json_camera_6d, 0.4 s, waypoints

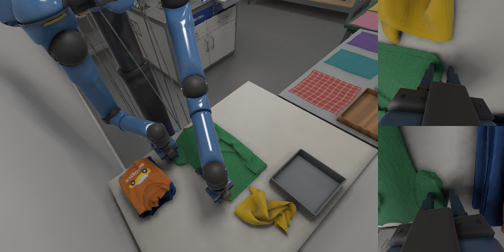R -82 154 890, 20 58 79, -77 59 -24, 40. L 135 287 747, 24 62 75, -77 59 -24, 34. Base. Camera 796, -16 -61 -78
{"right": {"position": [-0.082, 0.154, 0.890], "rotation": [0.612, 0.560, -0.559, -0.766, 0.595, -0.243], "gripper": 0.040}, "left": {"position": [0.135, 0.287, 0.747], "rotation": [0.595, 0.517, -0.616, -0.767, 0.595, -0.242], "gripper": 0.034}, "base": [0.000, 0.000, 0.000]}

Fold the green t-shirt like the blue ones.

{"right": {"position": [-0.082, 0.153, 0.889], "rotation": [0.611, 0.559, -0.560, -0.767, 0.595, -0.242], "gripper": 0.040}, "left": {"position": [0.136, 0.288, 0.748], "rotation": [0.594, 0.516, -0.617, -0.767, 0.594, -0.242], "gripper": 0.034}, "base": [0.000, 0.000, 0.000]}
